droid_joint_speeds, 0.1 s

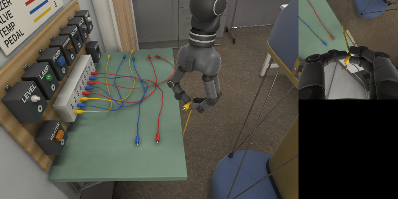R joints 98 11 -93 133 -81 -5 66, 469 119 1013, 10 14 -98, -83 56 0, 3, tips 0 -14 158, 15 10 160, -15 14 160. Torso joints 731. Base. Camera 534 523 1410, 10 -73 -67, -99 -4 -9

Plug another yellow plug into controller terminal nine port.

[-0.01, -0.03, -0.01, 0.01, -0.01, -0.02, 0.04, 1.00, 0.000, 0.000, 0.000, 0.000, 0.000, 0.000, 0.000, 0.000, 0.000, 0.000, 0.000, 0.000, 0.00]
